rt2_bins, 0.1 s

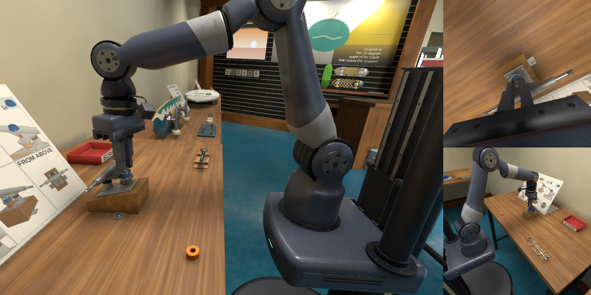R 539 59 108, 0 0 -100, 22 98 0, 13. Base. Camera 319 515 323, -1 -95 -33, -100 -2 7

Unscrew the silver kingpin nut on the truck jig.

0 128 128 128 128 128 128 201 128 128 128
